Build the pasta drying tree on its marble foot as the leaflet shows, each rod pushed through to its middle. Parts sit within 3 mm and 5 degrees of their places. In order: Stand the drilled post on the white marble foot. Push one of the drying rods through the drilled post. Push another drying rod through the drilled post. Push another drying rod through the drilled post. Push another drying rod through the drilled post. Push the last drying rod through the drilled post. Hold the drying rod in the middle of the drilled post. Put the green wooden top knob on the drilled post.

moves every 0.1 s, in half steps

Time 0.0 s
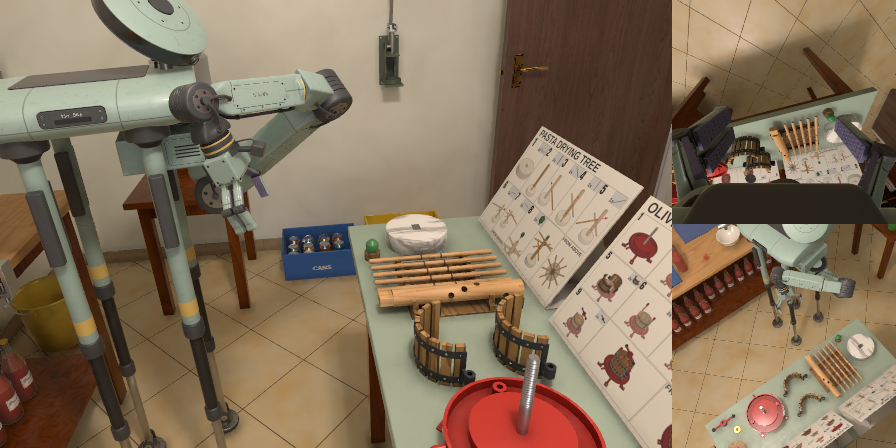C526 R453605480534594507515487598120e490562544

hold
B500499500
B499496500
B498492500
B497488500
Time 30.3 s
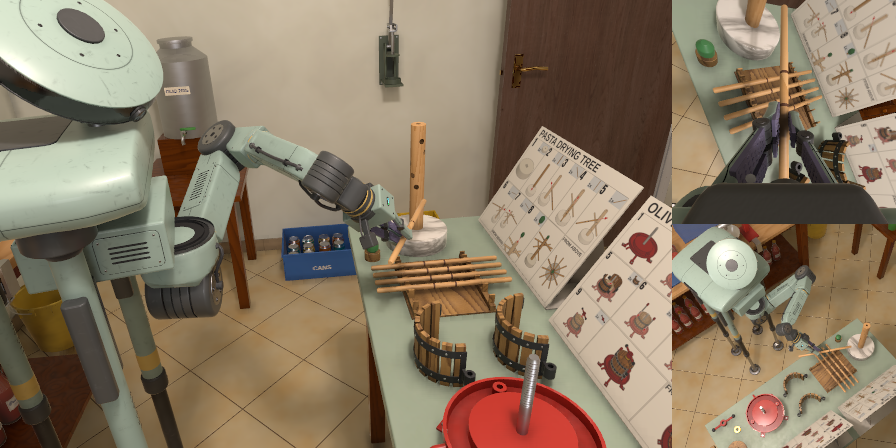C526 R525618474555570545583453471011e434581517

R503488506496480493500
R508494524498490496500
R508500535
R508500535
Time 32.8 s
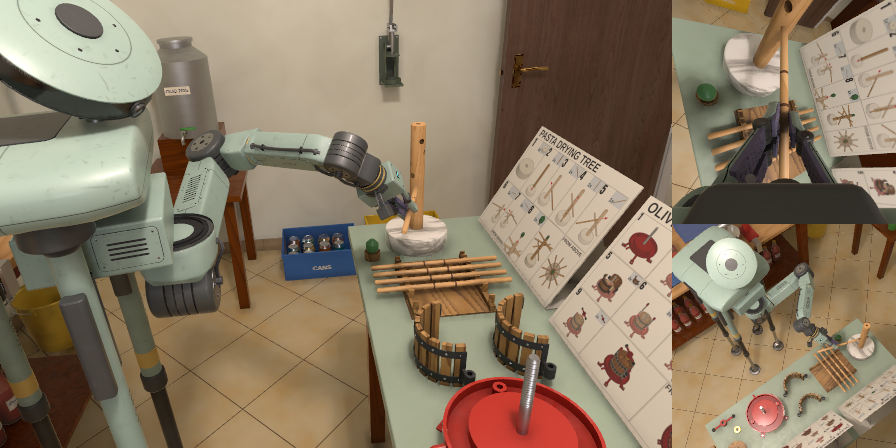C526 R532616503553569549584449480011e424589520

R519500576e485516505
R519500576e486512503
R517500575e487516505
R517500575e493516504
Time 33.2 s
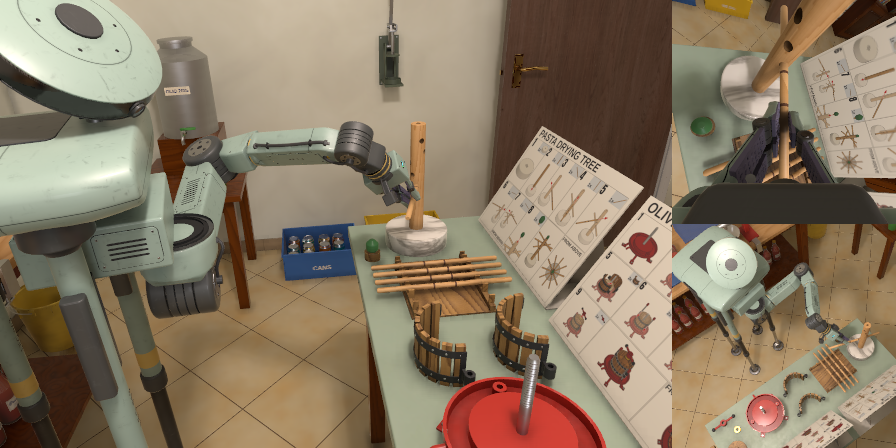C526 R536616519552569549585450480011e421592521

R516502562e497512503
R510500548
R506500531
R503500517
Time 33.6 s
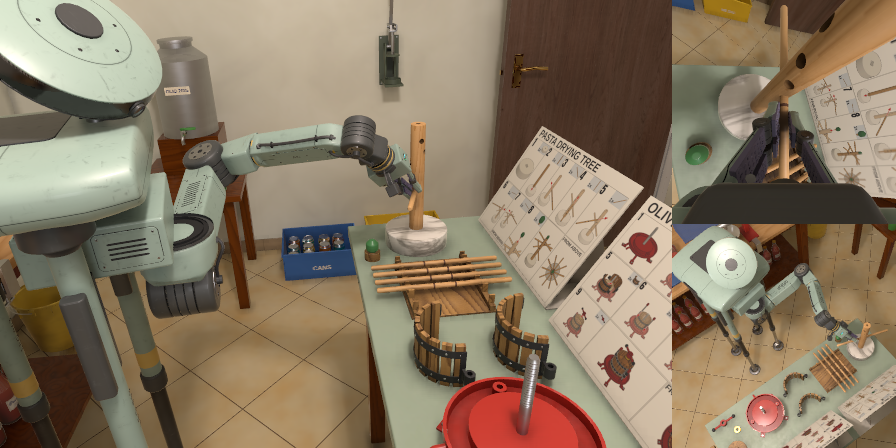C526 R538617529552569549585450480011e421594522

hold
hold
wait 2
R500500500500500500515
hold
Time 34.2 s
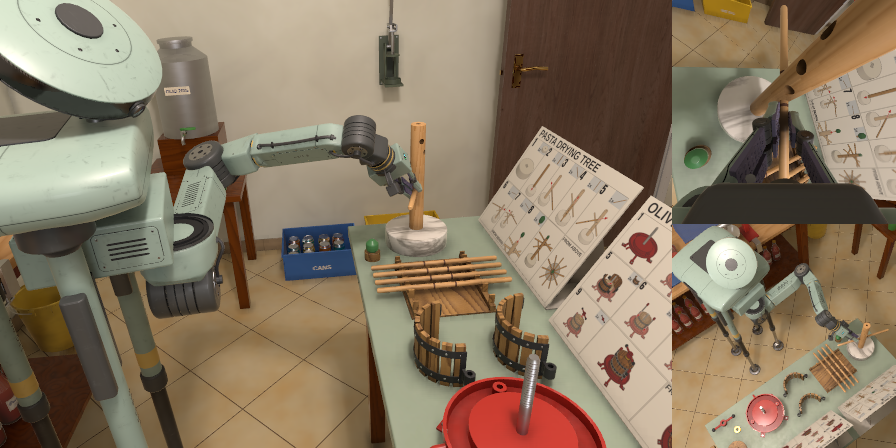C526 R538617530553569550584450480011e421595522

hold
hold
hold
hold
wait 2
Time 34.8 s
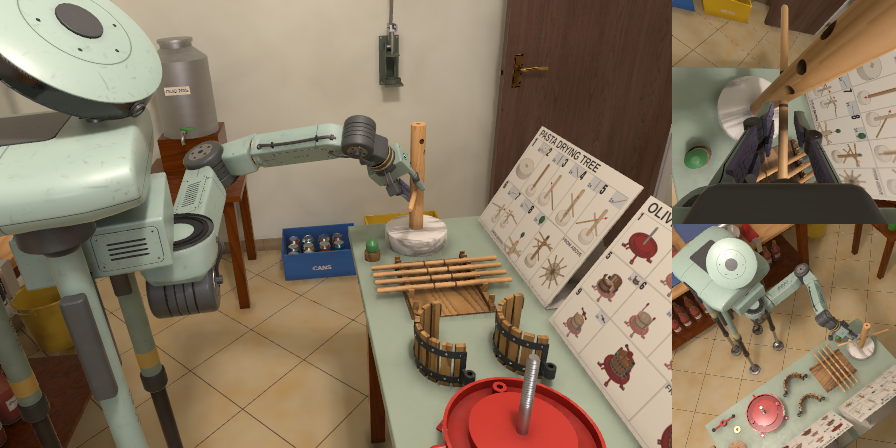C526 R538617530553569550584450480026e421595522

R490486490
R478472479500500500492
R471464472501502501500
R468466473500506503500
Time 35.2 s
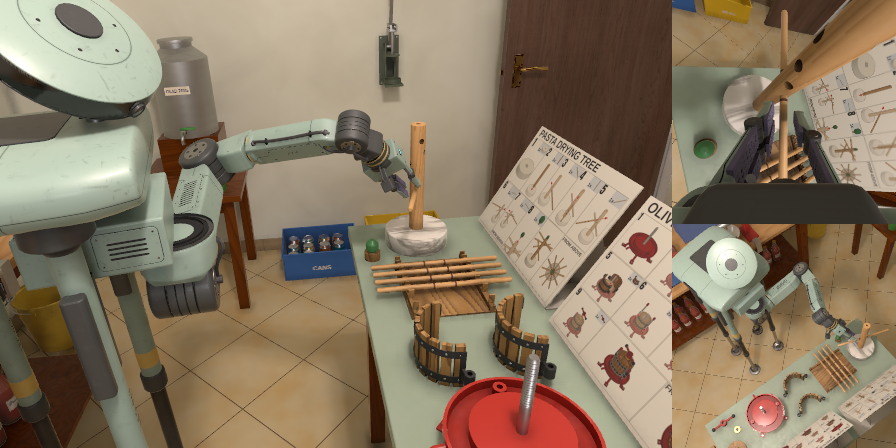C526 R535613527553569550584450480025e418593521

R465476475503516506500e466488492
R464488480506526511500
R466500481507532513500
R470510482507534513500
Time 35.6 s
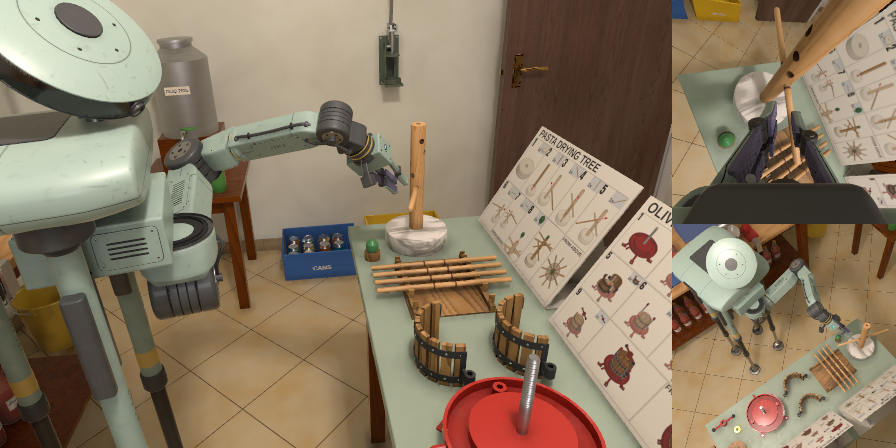C526 R527609522556571543583457464018e410593520

R471518481509534511500
R474520481510534510500e462524497
R477526481512534511500
R481532479512536511500
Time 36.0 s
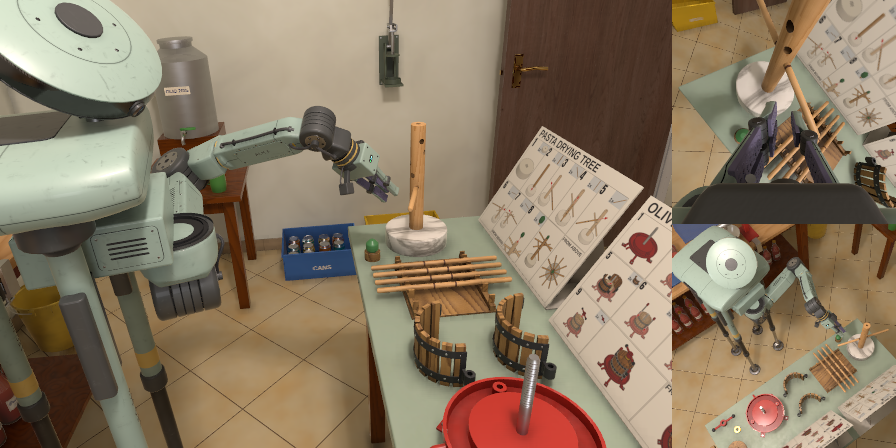C526 R522612518560572535575465444018e402598520

R487534479512534511500
R491536478512534511500
R497538477510534510500
R501538476512534508500e492522500
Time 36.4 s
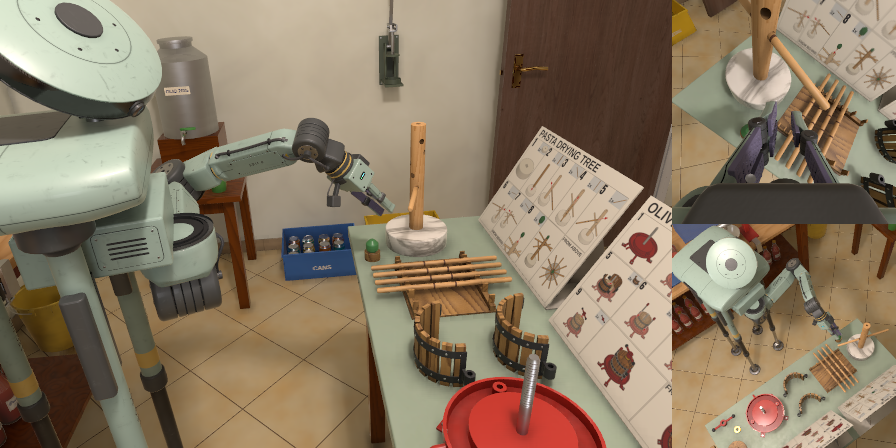C526 R519621513562574525558477422018e399605520

R506538476512536508500
R509536476513536510500
R514536477512534508500
R516536477512534508500
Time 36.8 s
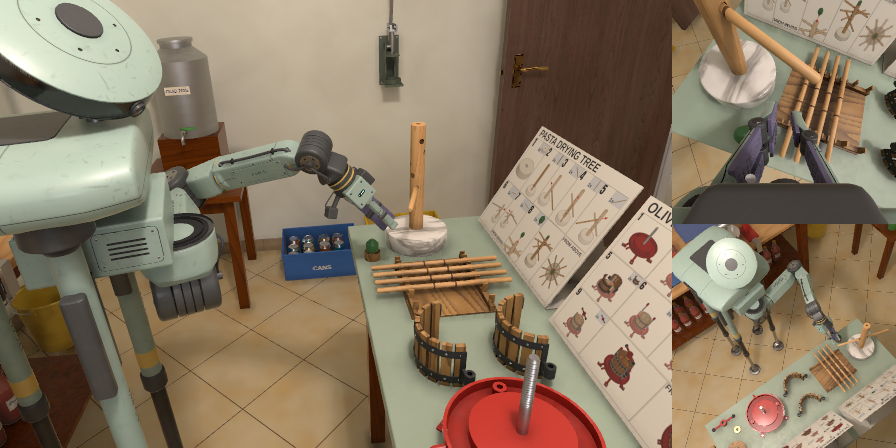C526 R521628508563576517540487409018e400609521

R522534477513536507500
R525534480513534507500e524508506
R528536482511528505500
R528536488509522505500
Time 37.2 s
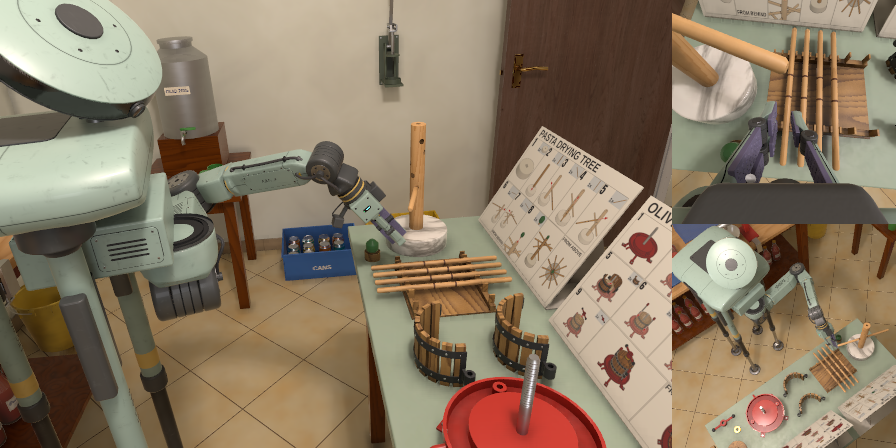C526 R526636503561579507514498401018e405612522

R522534494504514501500
R518530498
R510520501500500500500
hold
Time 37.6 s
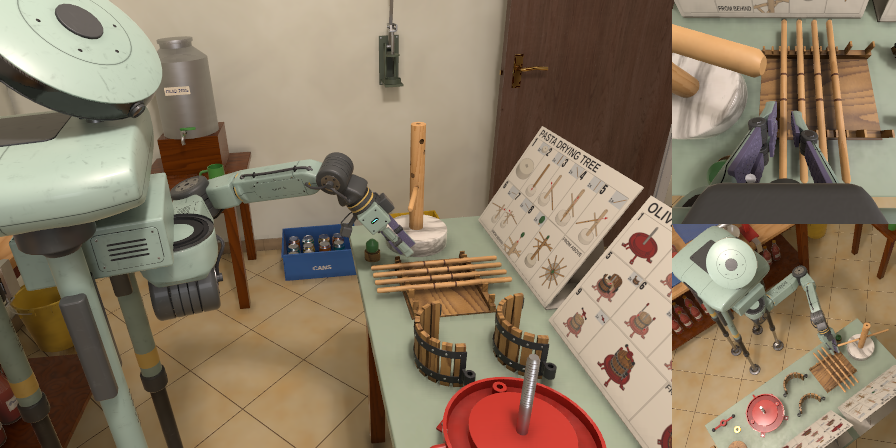C526 R530642503561579505508500400018e408616523

hold
hold
R506512500
R513526501
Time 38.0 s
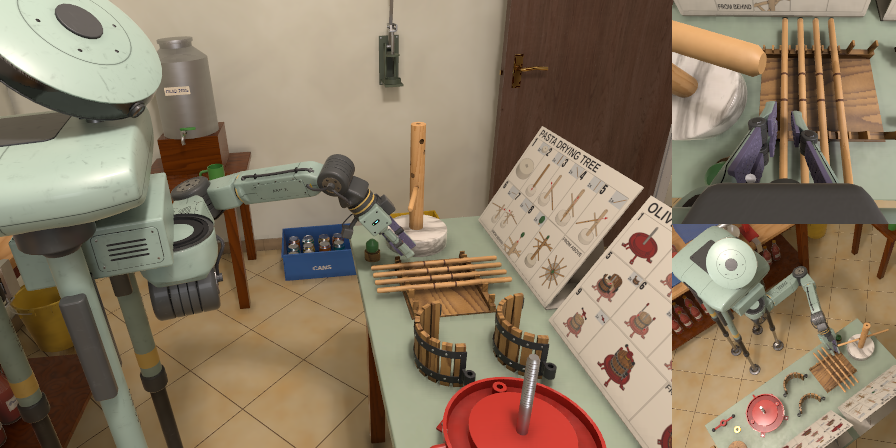C526 R531644503561579505508500400018e409616523

R518532501
R518532501e511512503
R516532501
R513528501
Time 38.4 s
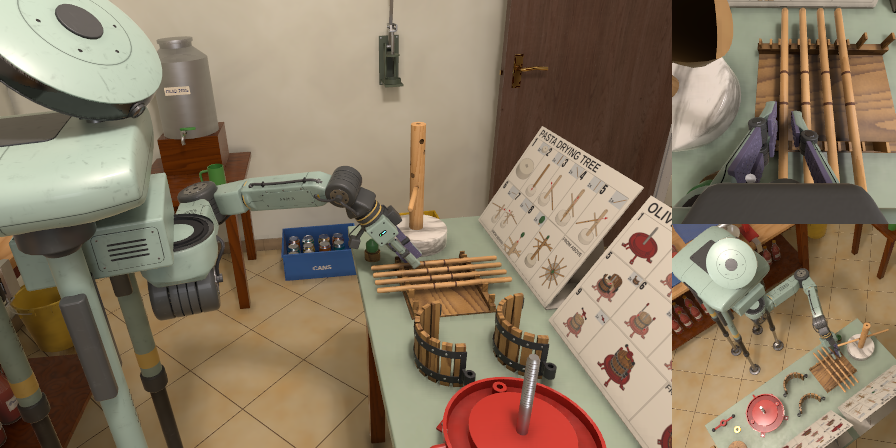C526 R535651503561579505508500400018e412619524

R508518500499500499500
hold
hold
R499498501500500500482
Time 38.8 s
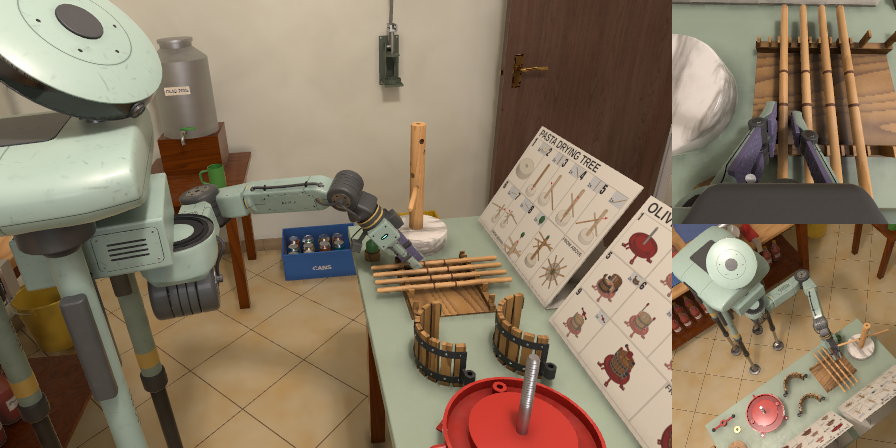C526 R536652503562579505508500400018e412621524

hold
R500500500
hold
hold
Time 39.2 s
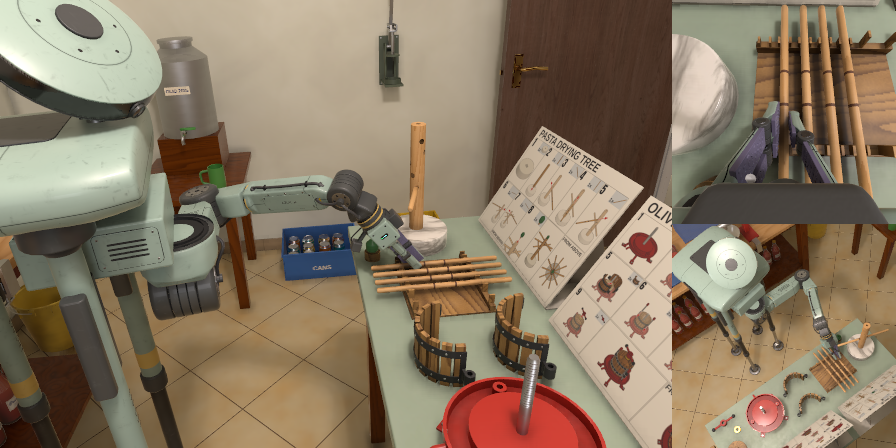C526 R536652503562579505508500400011e412621524

hold
hold
hold
R490482499
R480464498
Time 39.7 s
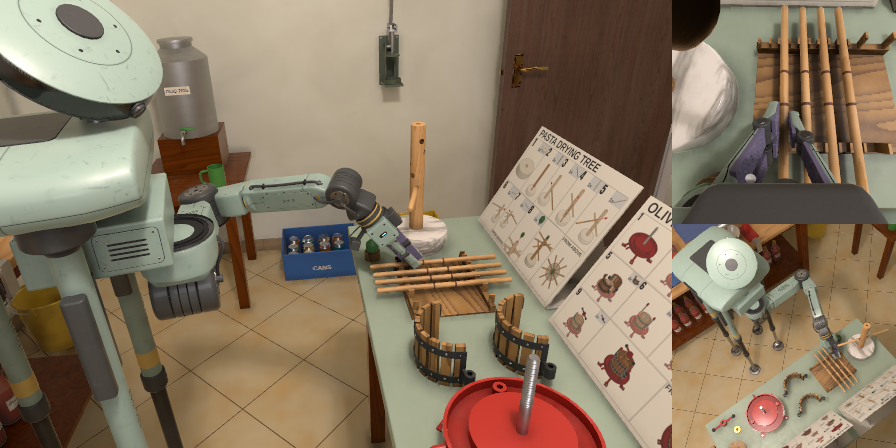C526 R534650503561579505508499400011e412620524

R467450497500496500500e476470496
R456448494499492501500
R436448495500482503500
R418450494499472504500e442456483
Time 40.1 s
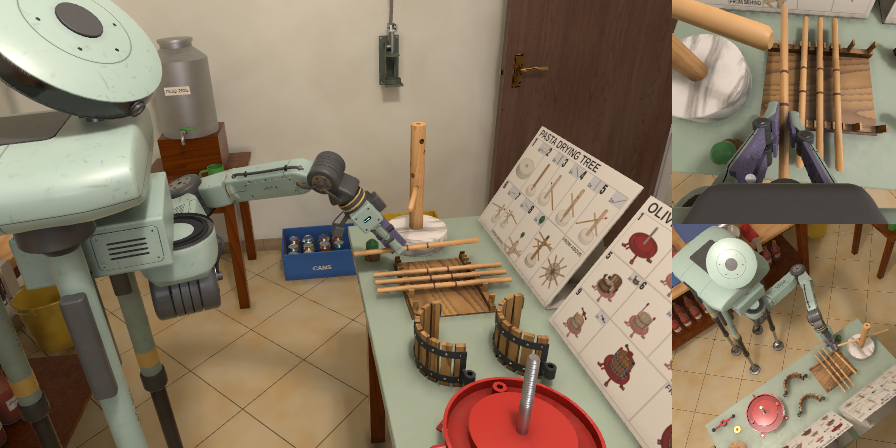C526 R523639502560579511518500402011e405614522

R404452497499466507500e434446476
R400454498497464509500e433448472
R402454498497466509500e438454469
R408448495497466506500e440452465
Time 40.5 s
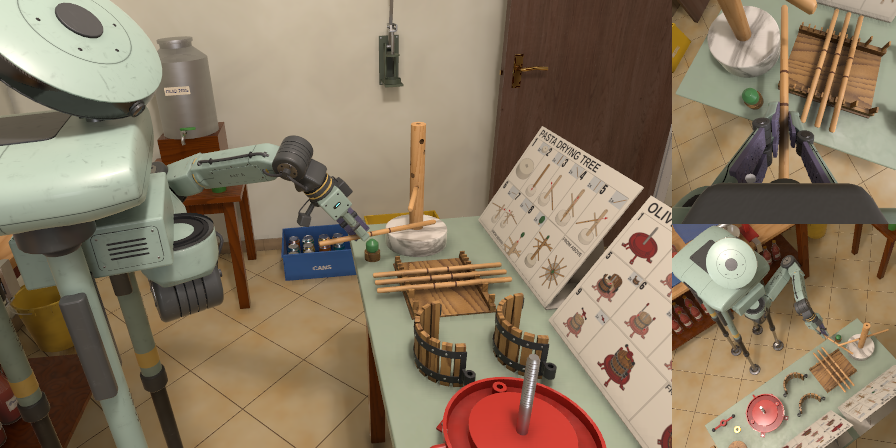C526 R502629501552582524542500409011e390604517

R415436488499464504500
R429426482500466500500
R454422476503472494500
R478426479504476493500e495436476
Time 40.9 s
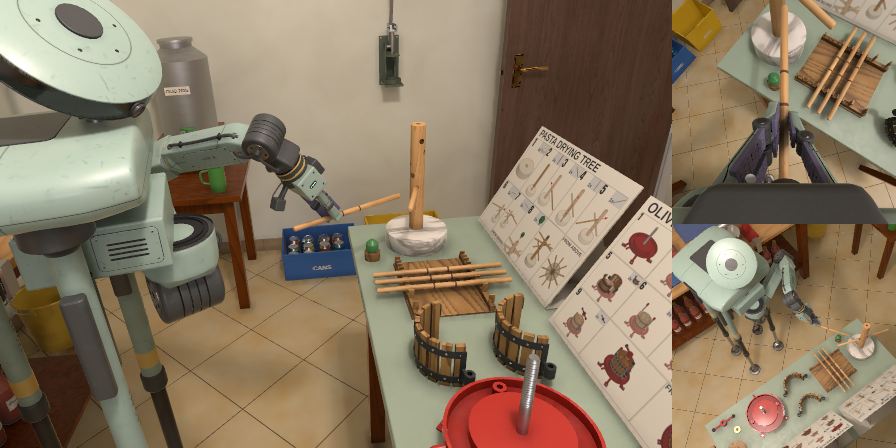C526 R489613497547581536561500421011e382593510

R503450494504484496500
R522478512503492497500
R530494523
R527498523
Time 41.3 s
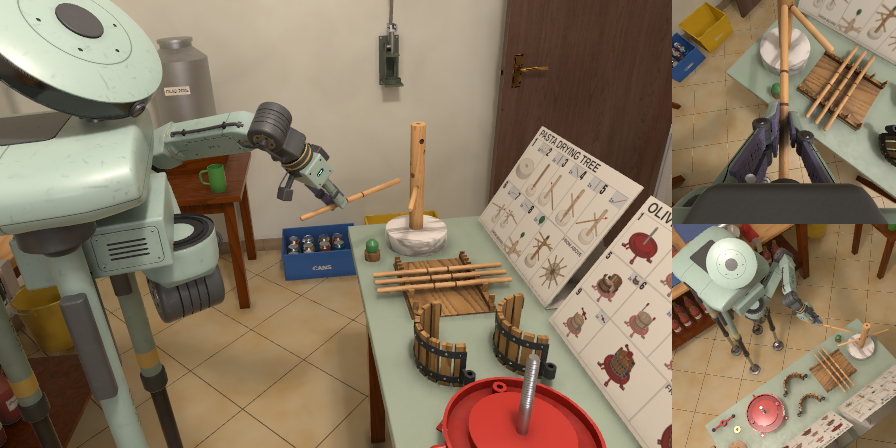C526 R494609500546580540566500425011e385585509

R519498515
R510500507
R504500504
R501500501
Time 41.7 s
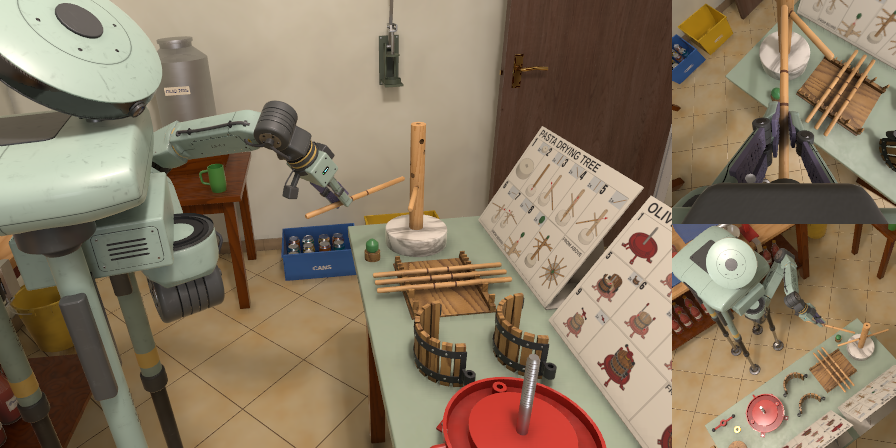C526 R495609501546579540566500425011e387585510

hold
hold
R513502510
R524502518
R527502521
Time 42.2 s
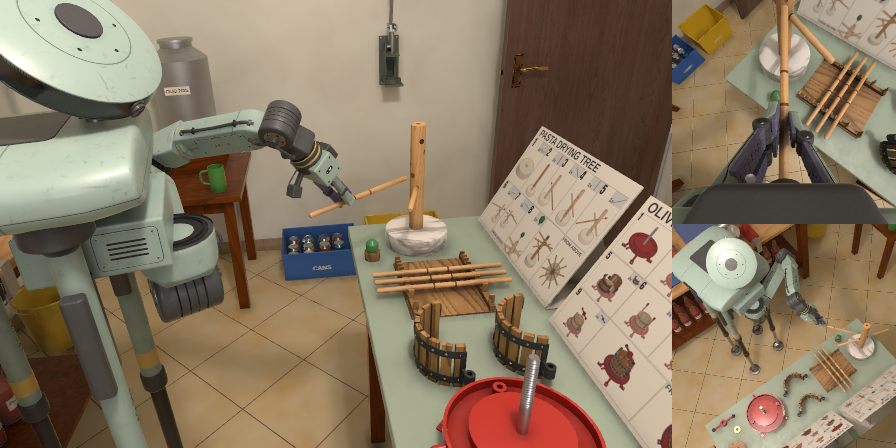C526 R497609503546579540566500425011e389585511

R523500519e513494504
R519500518e511494503
R519500518e513496504
R522500518e516498507
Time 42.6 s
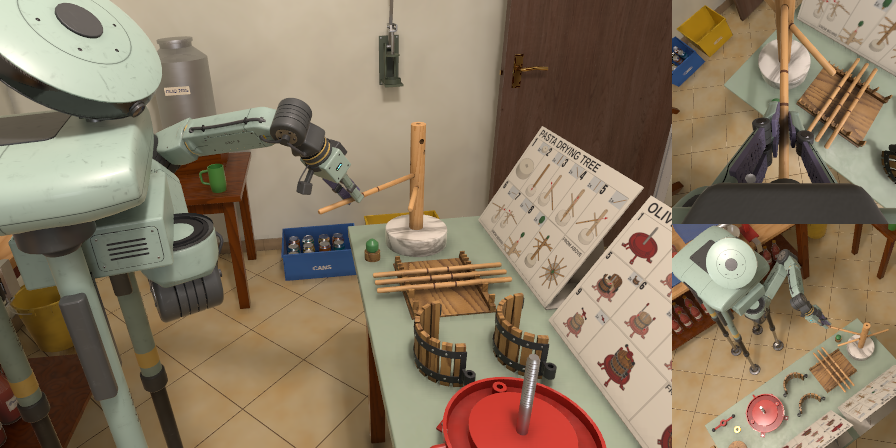C526 R502609507546579540566500425011e392584512

R522500518e517498505
R514500511
hold
hold
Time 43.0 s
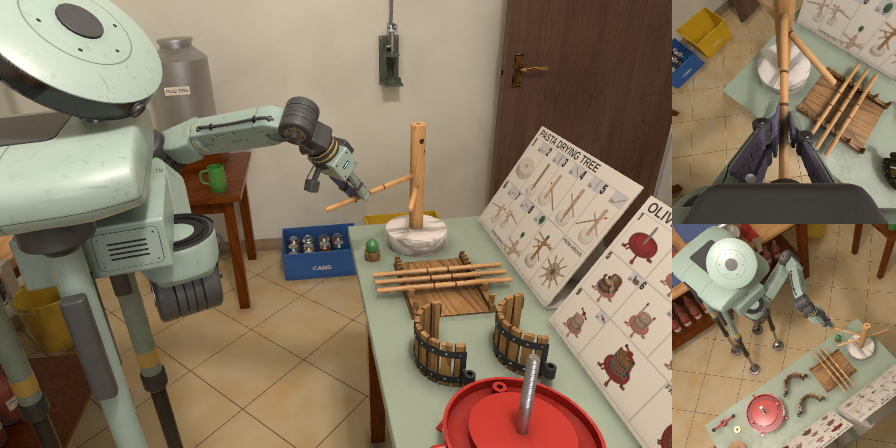C526 R506609509546579540566500425011e394584513

hold
R516500515
R532500527
R542502534500502500500
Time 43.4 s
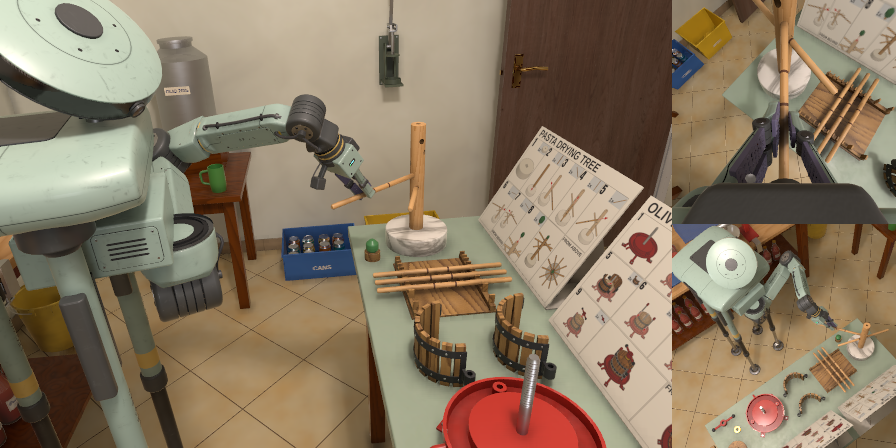C526 R510609513546579540565500424011e397584514

R543500536e533496509
R543500539e534494508
R543500539e536498509
R543500539e538500509
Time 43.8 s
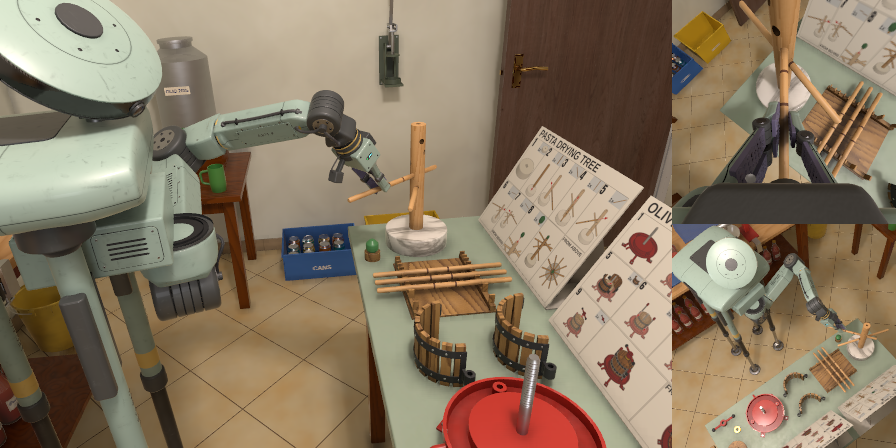C526 R519609521546580539565500424011e405583516

R543500539e537500508
R545500540500500500500e538502509
R543500539e540502507
R542500534e536502506
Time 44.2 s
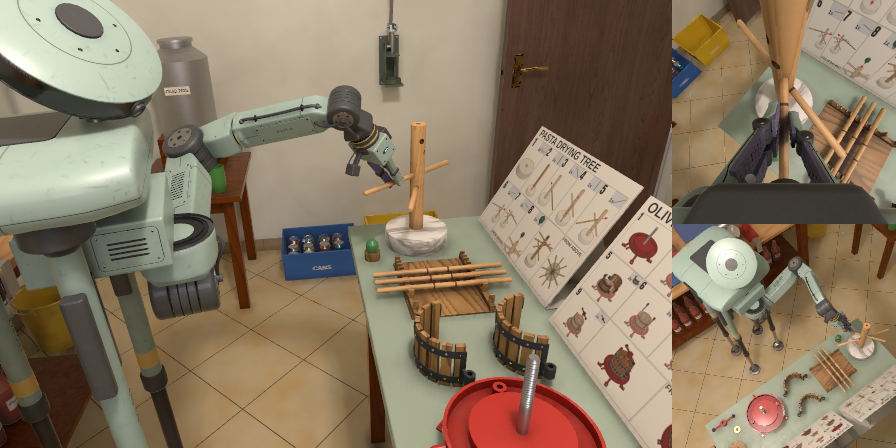C526 R528609529546580539565500424011e413584518

R535500530
R525500521
R513500512
hold
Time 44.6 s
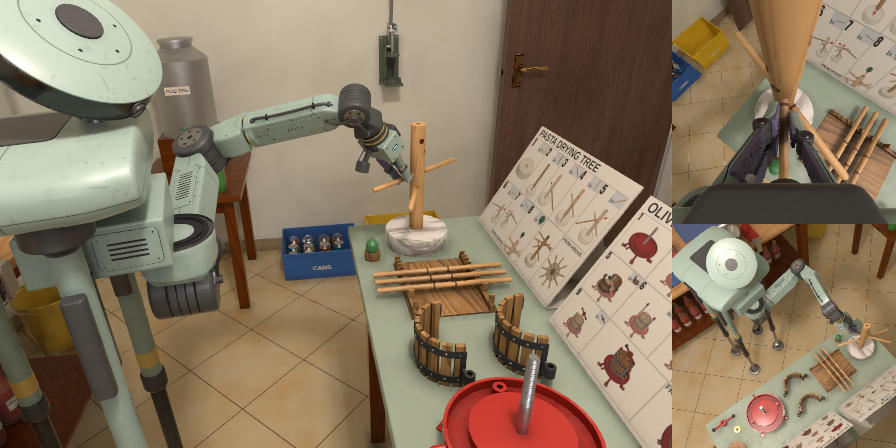C526 R533609533546580539565500424011e418584518

hold
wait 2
R500500500500502500515
hold
R500500500500500500500
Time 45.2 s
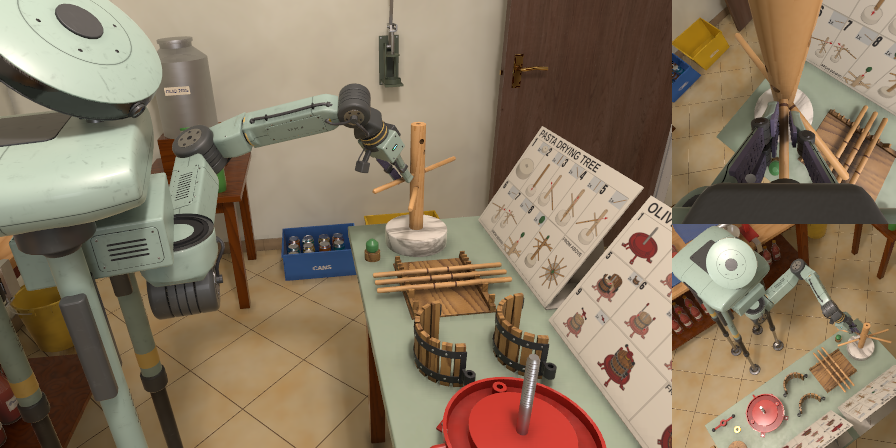C526 R533609533546580539564500424013e418584519

hold
hold
hold
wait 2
R491486492
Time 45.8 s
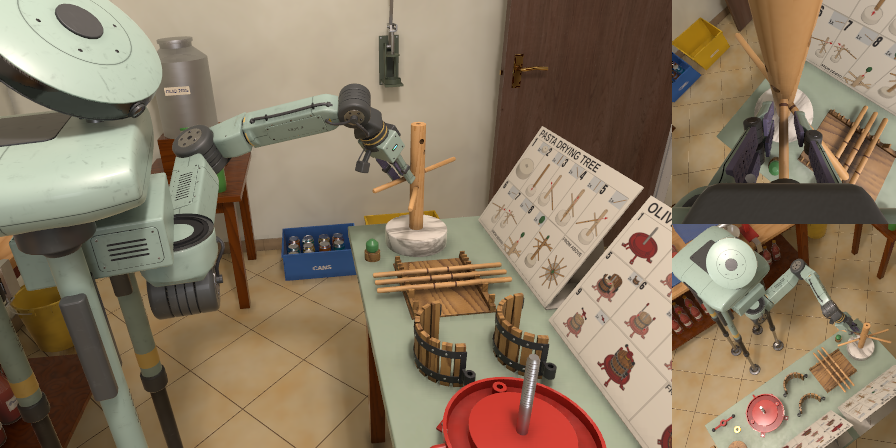C526 R533609533546580539565500424026e418584519

R483470483500500500492e490498499
R477460478500502500500
R477462472500504500500
R483468448499512499500
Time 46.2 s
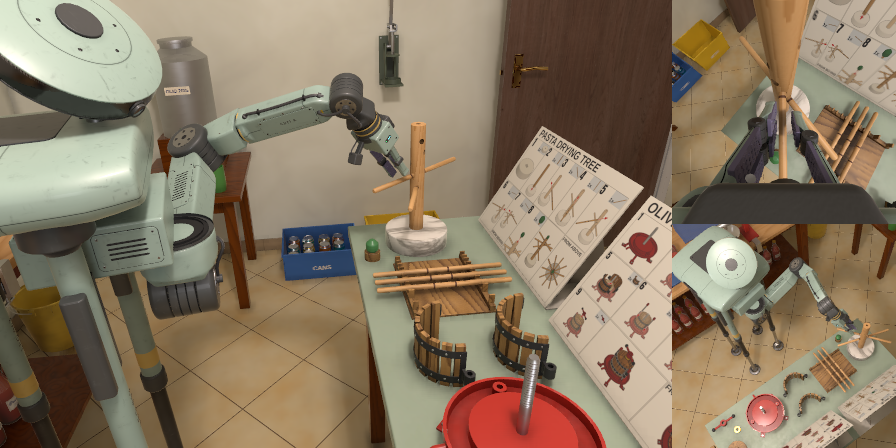C526 R529602529547579538563500423018e415583518

R490480424498520496500
R486508410500530494500e473522505
R479536411500534494500e465540508
R473562421500534494500e458564512
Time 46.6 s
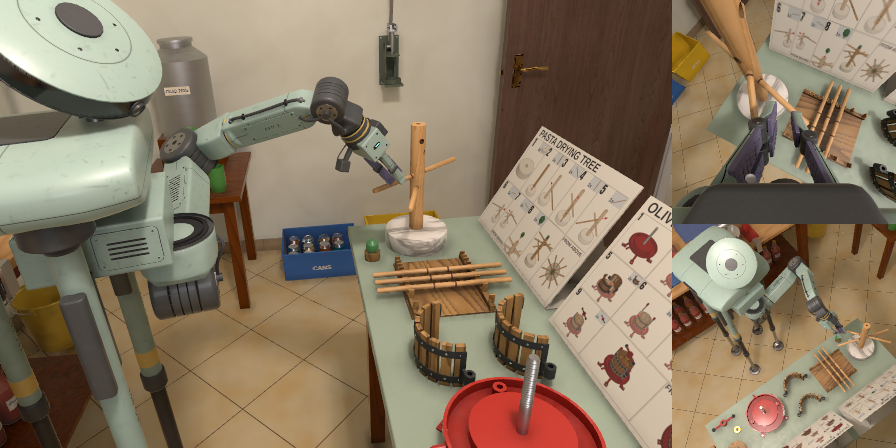C526 R525603511556578529547498412018e410587519

R473578438498532496500e458576512
R480592451500534497500e461580509
R492598459503534497500e473584508
R509598464503532497500e490578507
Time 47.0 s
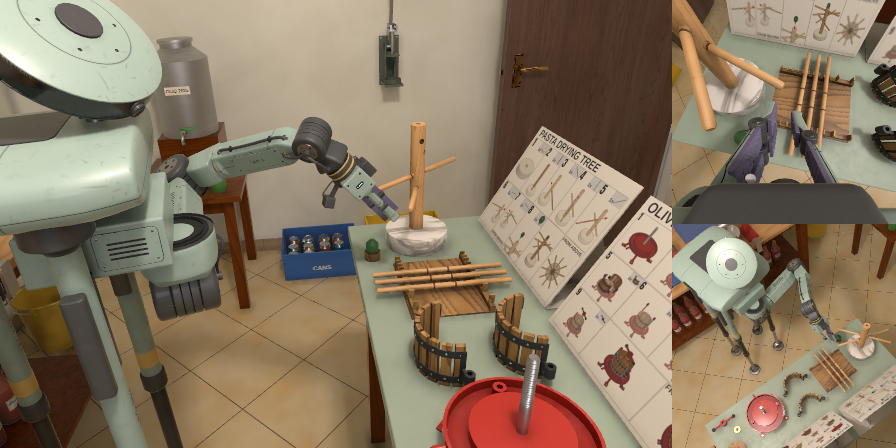C526 R521621500564575515525498403018e402604521

R526594467503530497500
R535580475503524500500
R535564484503516500500
R528546496500506500500
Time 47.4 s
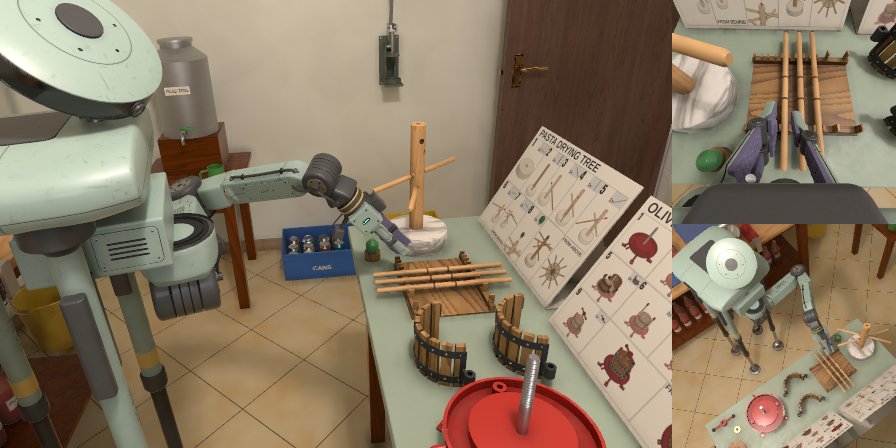C526 R528638495566575505508500400018e405616523

R520532500
R510518501
hold
hold
